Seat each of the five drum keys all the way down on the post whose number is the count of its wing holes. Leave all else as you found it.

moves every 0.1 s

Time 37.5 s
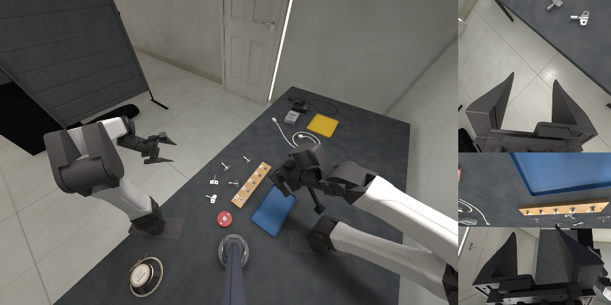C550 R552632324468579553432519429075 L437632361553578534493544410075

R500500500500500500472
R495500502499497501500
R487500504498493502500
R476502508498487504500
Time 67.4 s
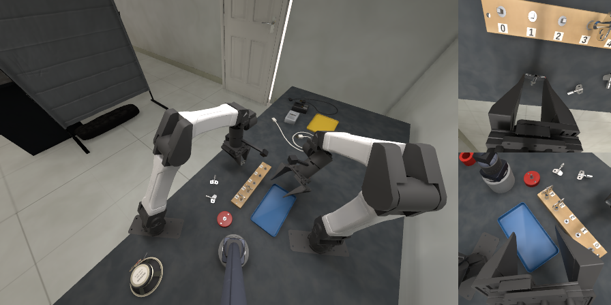C550 R543628319429565473460495592075 L517643355509600500432506427037

L522492497484500485500
L521492497485500484500
L522492497485500484500
L522491497485499484500
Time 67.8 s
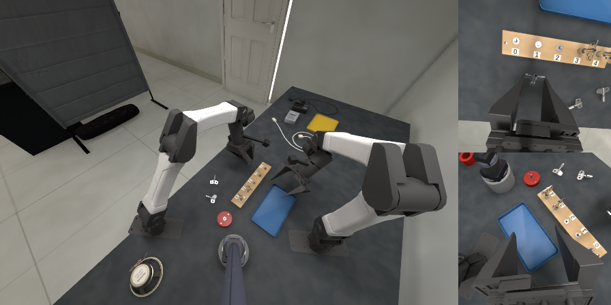C550 R543628319429565473460495592075 L526640354529594481433506426037

L522492498484499484500
L522492498484499484500
L523493498485500484500
L522493498485499484500
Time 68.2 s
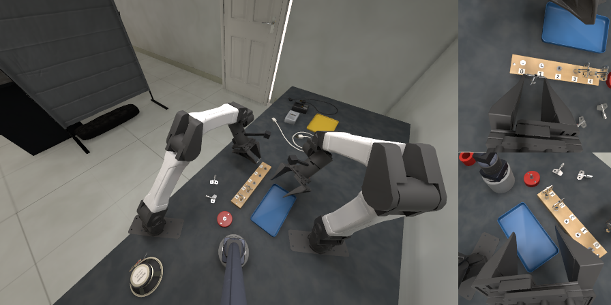C550 R543628319429565473460495592075 L534637353548580464435504424037

L522494498484499484500
L521495499485499484500
L518499500487499486500
L513502500490499489500
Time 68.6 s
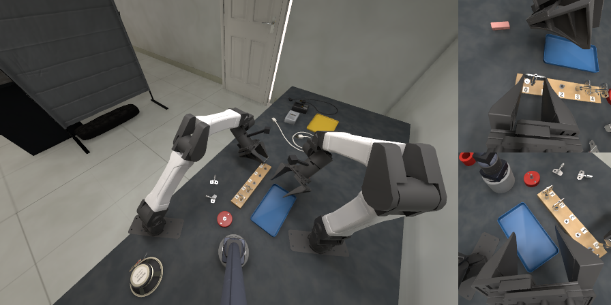C550 R543628319429565473460495592075 L542636353562561451437502423037

L508503500
L504503500496500497500
hold
L501501499
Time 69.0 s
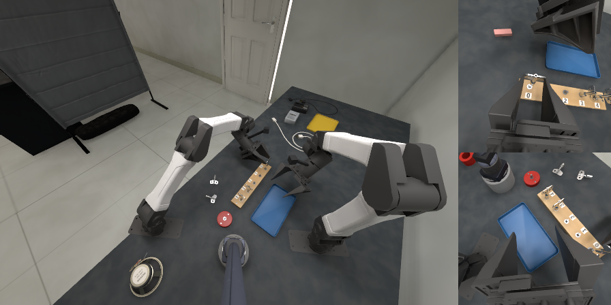C550 R543628319429565473460495592075 L544637353565555448437502422037

hold
hold
L499503502501500496500
L498506503502501493500
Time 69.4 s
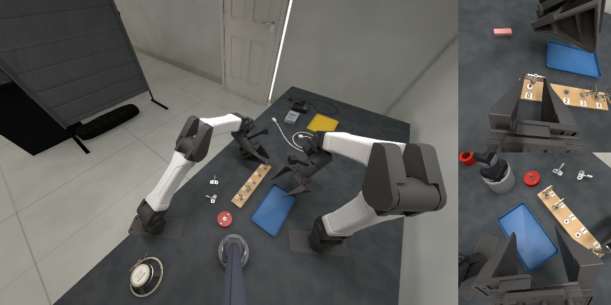C550 R543628319429565473460495592075 L543638353566554449437503422037

L498508502
L499507501
hold
hold
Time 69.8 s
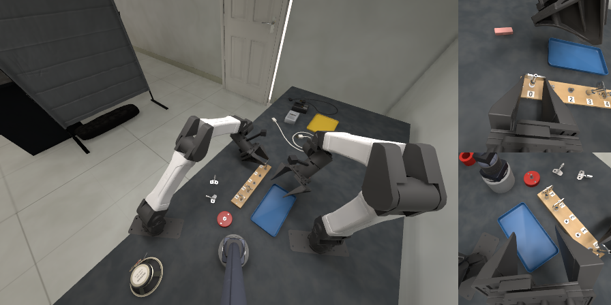C550 R543628319429565473460495592075 L543641354568553449437507423037

L500501499
hold
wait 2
L501500500499500499500
L501502500
